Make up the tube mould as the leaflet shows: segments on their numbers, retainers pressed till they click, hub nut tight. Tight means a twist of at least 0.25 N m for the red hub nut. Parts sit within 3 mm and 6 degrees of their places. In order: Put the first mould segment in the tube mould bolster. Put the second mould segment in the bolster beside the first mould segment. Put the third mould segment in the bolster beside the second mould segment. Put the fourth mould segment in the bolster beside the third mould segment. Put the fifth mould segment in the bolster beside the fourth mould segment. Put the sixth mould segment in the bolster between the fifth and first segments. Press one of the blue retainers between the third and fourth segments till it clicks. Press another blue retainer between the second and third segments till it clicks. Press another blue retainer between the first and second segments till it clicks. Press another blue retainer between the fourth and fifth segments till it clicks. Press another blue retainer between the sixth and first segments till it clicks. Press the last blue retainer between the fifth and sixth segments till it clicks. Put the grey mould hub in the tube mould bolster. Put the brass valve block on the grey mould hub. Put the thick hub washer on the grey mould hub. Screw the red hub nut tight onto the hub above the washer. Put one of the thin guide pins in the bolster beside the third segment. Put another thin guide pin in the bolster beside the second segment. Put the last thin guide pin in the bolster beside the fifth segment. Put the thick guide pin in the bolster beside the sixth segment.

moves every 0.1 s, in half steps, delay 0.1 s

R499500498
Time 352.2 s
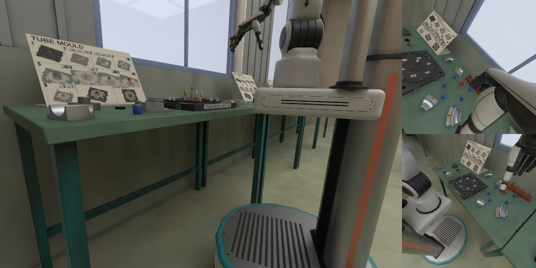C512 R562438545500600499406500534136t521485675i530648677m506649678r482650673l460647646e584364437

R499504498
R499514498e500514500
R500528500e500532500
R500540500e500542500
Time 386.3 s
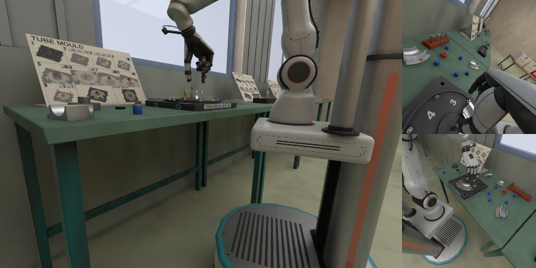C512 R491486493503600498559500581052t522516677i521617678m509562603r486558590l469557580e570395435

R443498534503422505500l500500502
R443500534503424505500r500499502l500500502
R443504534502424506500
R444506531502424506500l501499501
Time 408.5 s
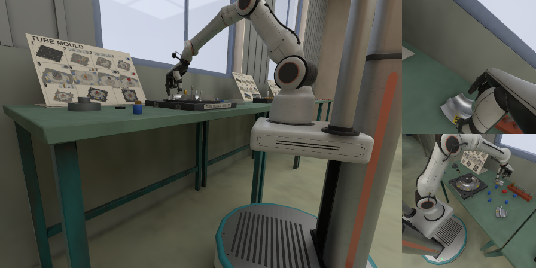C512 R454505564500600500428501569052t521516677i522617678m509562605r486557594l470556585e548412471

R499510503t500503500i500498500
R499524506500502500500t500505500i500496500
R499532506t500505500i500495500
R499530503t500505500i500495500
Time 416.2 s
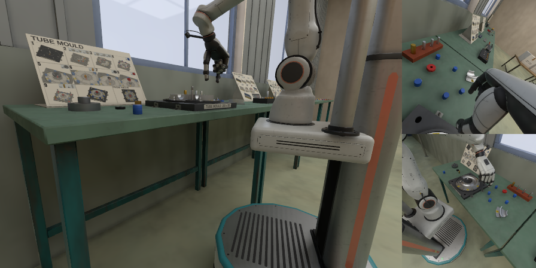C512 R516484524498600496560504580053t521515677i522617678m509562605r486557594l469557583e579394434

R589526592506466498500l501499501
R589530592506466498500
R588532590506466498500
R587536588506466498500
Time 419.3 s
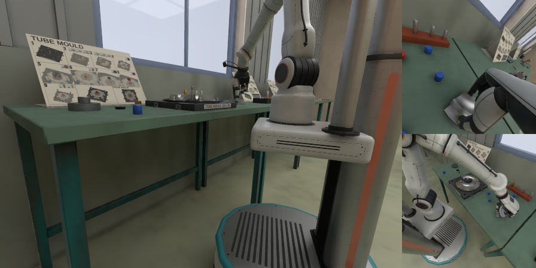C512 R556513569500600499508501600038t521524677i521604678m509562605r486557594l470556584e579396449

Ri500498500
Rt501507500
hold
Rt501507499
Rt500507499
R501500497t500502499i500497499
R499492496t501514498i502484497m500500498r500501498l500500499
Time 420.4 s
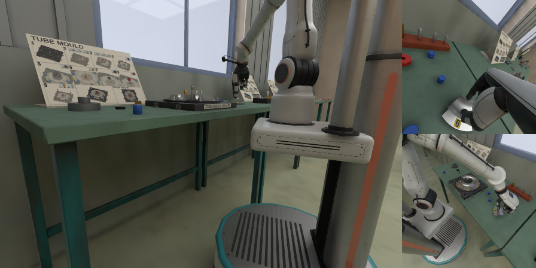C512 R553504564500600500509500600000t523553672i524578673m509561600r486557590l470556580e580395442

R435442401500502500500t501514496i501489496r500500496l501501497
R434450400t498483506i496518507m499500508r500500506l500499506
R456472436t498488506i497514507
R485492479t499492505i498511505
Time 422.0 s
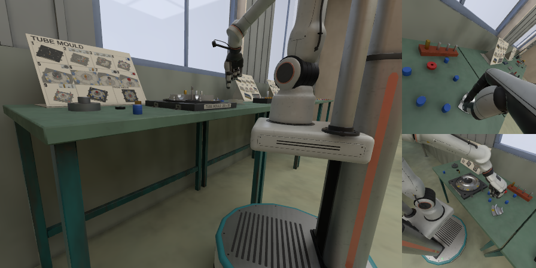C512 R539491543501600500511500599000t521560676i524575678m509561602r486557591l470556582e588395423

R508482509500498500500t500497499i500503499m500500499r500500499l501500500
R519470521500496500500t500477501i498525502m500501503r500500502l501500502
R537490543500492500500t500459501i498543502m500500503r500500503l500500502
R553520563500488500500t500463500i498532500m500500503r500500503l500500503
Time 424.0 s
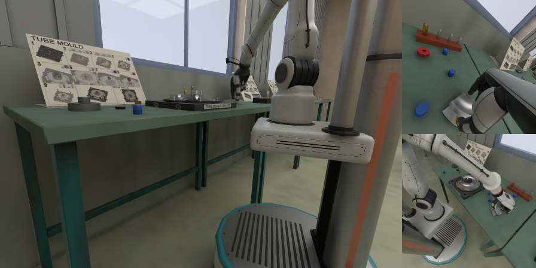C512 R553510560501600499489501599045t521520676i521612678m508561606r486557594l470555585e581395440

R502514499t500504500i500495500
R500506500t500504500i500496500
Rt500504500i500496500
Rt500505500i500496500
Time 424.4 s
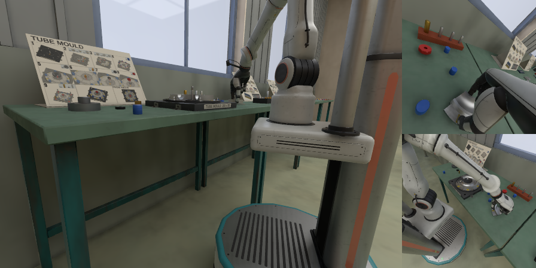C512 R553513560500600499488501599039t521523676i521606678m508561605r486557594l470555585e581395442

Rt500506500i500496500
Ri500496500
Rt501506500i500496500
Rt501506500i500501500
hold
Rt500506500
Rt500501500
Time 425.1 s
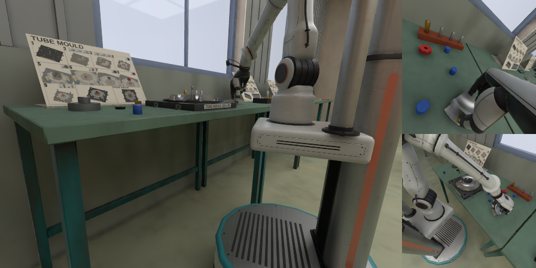C512 R553513560500600498488502599033t521528677i522605678m508561606r486557594l470555585e581395442

R500500500t501513498i501488498m500500498r500501498l500500498
R499494498t502526494i502475495m501499495r500500496l501500496
R488466489t503536490i504467491r500500496
R470436477503502501500m500500495r500500496l501501496
R447418458503504501500t503535490i504465490m500500495r500500496l501501496
R428416440500506500500i504465490r500500496
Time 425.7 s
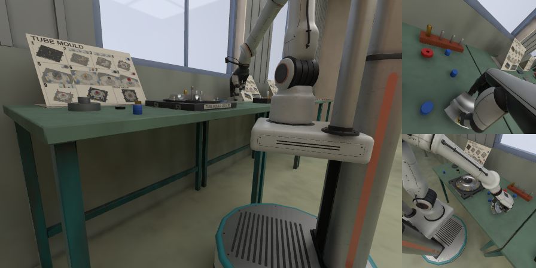C512 R550507558500600499489501599028t521532676i522602678m509561600r486557589l470556580e582394436

R417424428500508500500m500500496r499501496l500501497
R414434423500508500500m500500496r499501496l500501497
R414446416497508499500
R416452412496508501500m500501496r500501496l500501497
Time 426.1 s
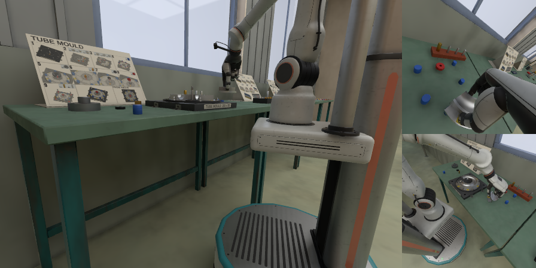C512 R533492543501600501495499600029t521531676i521602678m509561594r486558584l470557576e587395424

R420456407497506502500
R421460402497506502500
R425466401496508501500m500502498r499502499l500501499
R427470397494508502500
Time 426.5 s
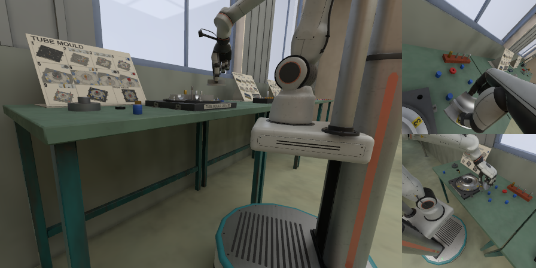C512 R516484523501600502501498600029t521531676i521602678m509562591r486558581l469558573e595396421

R431474395494506502500
R435480391494506502500r500502499
R438486388494508502500
R441494385494508499500
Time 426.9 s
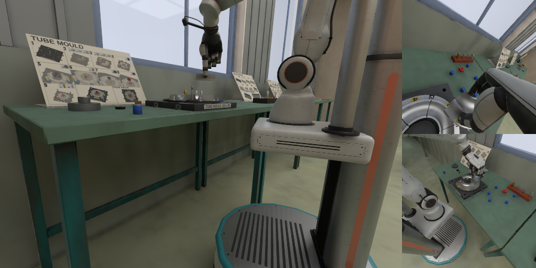C512 R501479500501600502508498600030t521531677i521602678m509564589r485560580l469559572e597396425

R445504385494506499500
R451518386493506500500
R457536394494506502500
R466554407496506501500
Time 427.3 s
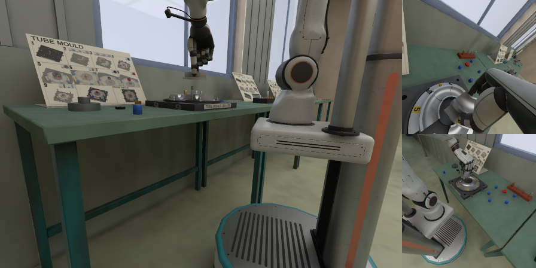C512 R490481475501600502514498599030t521531677i521602678m509564589r486561579l469559572e590395430

R479564437494504499500
R490564468
R498538489494500502500
R501508497
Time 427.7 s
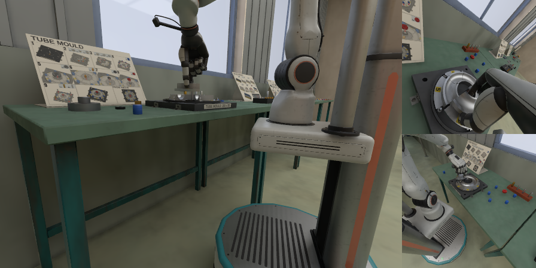C512 R484495461502600502517498598030t521531677i521602678m509564589r486561579l469559572e580394431

hold
hold
hold
hold
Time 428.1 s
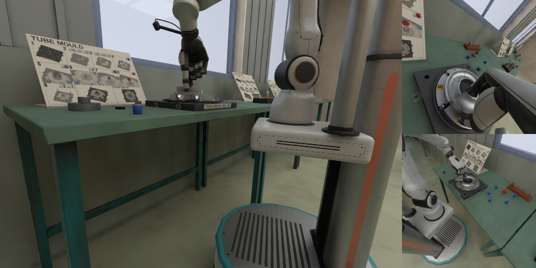C512 R484497460501600500517500599030t521531677i521602678m509564589r486561579l469559572e580394431

hold
R502494503
hold
hold
R503494501
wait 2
R500494500496502501500t502535490
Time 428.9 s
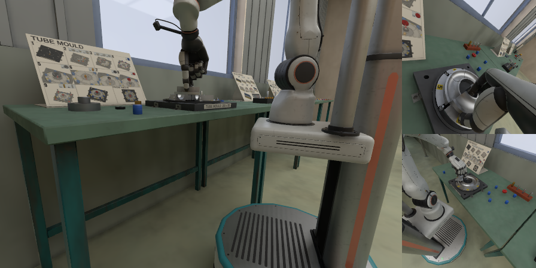C512 R484497461501600500517500599030t521531677i521602678m509564589r486561579l469559572e580394431

R499496498493502500500
R500508500494500499500
R501518502497500499500
R502520503
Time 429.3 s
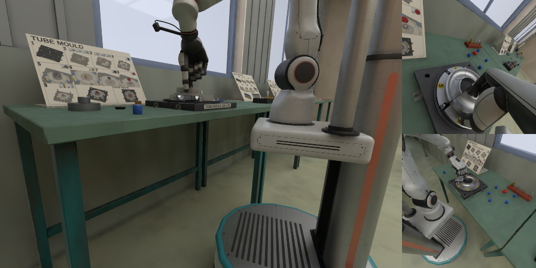C512 R484499460501600497518503598030t521531677i521602678m509564589r486561579l469559572e579394431

R503518505
R503516505
R502514503
R502510503
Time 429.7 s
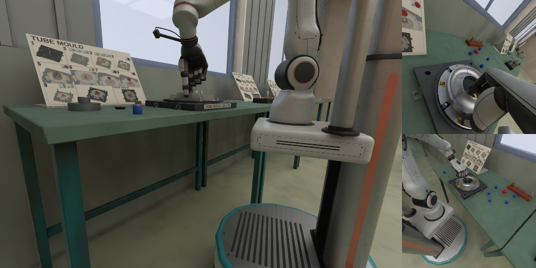C512 R484504461501600497518503598030t521531677i521602678m509564589r486561579l469559572e577394431

R502506503
R503502501
R503500501
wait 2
Rt501518496i502482496
R503498501t499500500i500499500
R503492501t500499500i500501500
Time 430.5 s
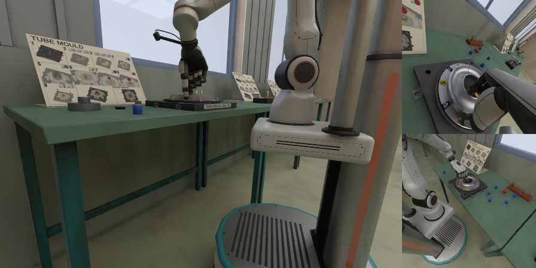C512 R484506461501600497518503598031t520531677i521602678m509564589r486561579l469559572e576395431

R504480502t500499500i500502500
R503452505t500499500i500502500
R503426512t500498500i500502500
R505414540500502500500t500493500i500506500m500499506r500497504l501498504
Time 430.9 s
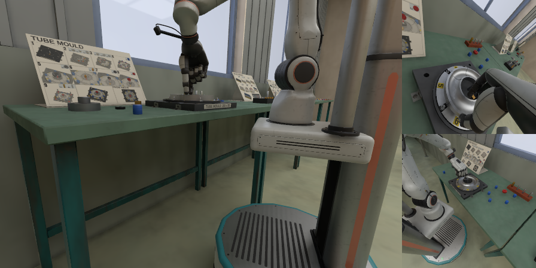C512 R484498462501600497518503598035t520528677i521605678m509564589r486561579l469559572e579394431

R511420573m500499508r500496505l500498504
R514438599502504499500t501496500m500499508r500498509l501497508
R517460614502506499500m500500508r500499506l500499505
R516478622t501501500m500499508l501500504
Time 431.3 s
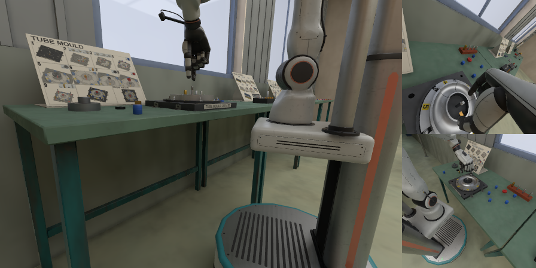C512 R486483478501600496520504598043t521522677i521610678m509562598r486558587l469556579e584394431

R518488626504504499500r500500503l501500502
R519496623504506499500m500500503r500500503l501500502
R518502626504506499500r500500503l500500502
R518508626506506501500r500500503l500500502
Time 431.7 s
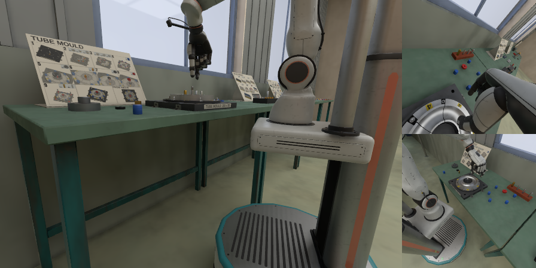C512 R490481505501600495523504597042t521523677i521610678m509562605r486557591l470556582e580394432

R517510624m500500501
R517514621506504501500l501499501
R519518623506506498500l501499501
R517522624507506500500
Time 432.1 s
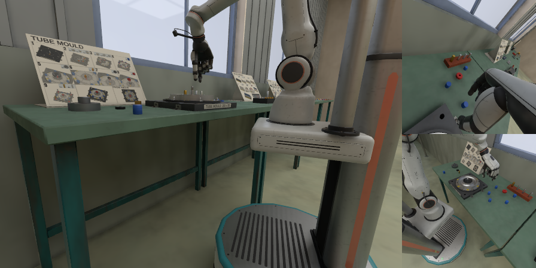C512 R493484532501600496526504596042t521523677i521610678m509562606r486557594l470556584e572395439

R516524622506504501500
R517526621506504501500
R518530619506506501500
R518534619506506501500
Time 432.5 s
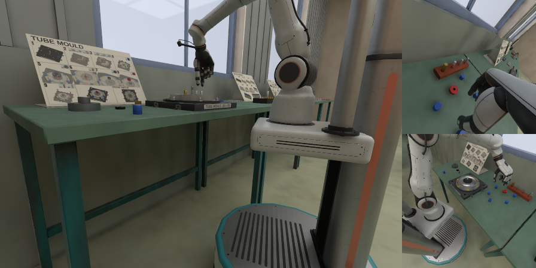C512 R497489559501600497530503595042t521523677i521610678m509562606r486557594l470555585e562399452

R517536617506504501500
R516540612506504501500
R516546608506504501500
R513550586506504501500
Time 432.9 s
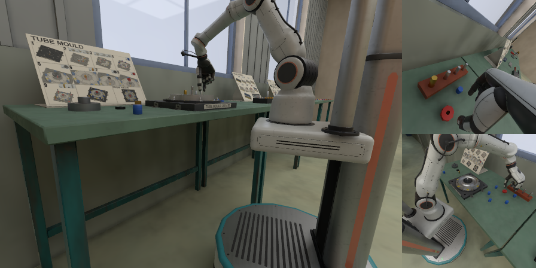C512 R500498584501600497533502594042t521523677i521610678m509562606r486557594l470555585e555408469

R509548559
R505530528
R503510508
hold
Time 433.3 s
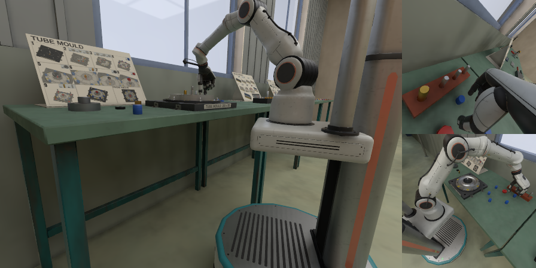C512 R501506595500600498534501594042t521523677i521610678m509562606r486557594l470555585e551416479

hold
R499498498
hold
hold
hold
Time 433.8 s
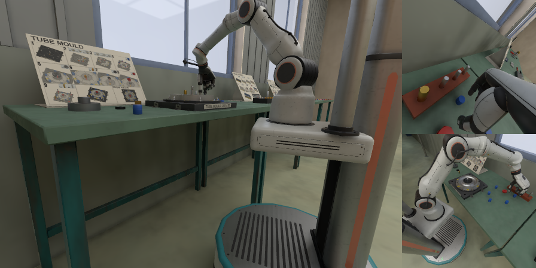C512 R501506595500600500534500594042t521523677i521610678m509562606r486557594l470555585e551416479

hold
hold
R501496494
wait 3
R497510517499502498500t500504500i500497500
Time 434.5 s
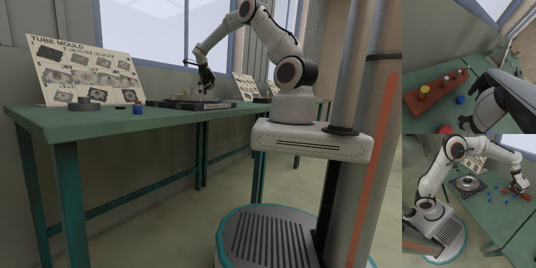C512 R501506595500600500534500594042t521523677i521610678m509562606r486557594l470555585e551415479

R492522534t500506500i500495500
R493534529i500495500
R497530514t500505500i500495500
R499522503501500502500t499504500i500495500
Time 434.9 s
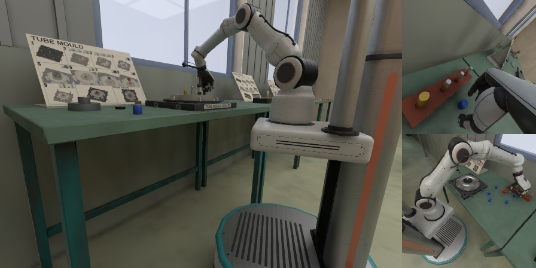C512 R500511600501600498535501594035t522528677i521606678m509562606r486557594l470555585e548421484

R502512499t500504500i500495500
R501504497t500505500i500495500
R501500497i500495500
Rt500504500i500495500
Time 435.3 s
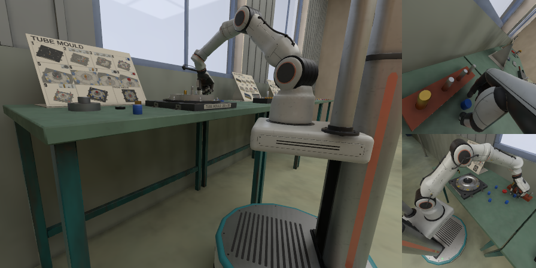C512 R500515601501600499535501594027t521533677i521601678m509562606r486557594l470555585e548422485

Rt500504500i500495500
Rt500505500i500495500
Rt500505500i500495500
Rt500505500i500495500
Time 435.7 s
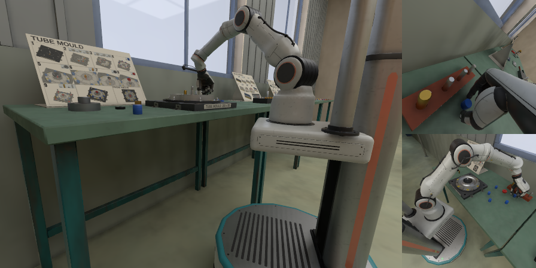C512 R500515601501600499535501594019t521538677i522595678m509562606r486557594l470555585e548422485

Rt500505500i500494500
Rt500505500i500494500
Rt500505500i501494500
Rt500506498i501493498m500500499
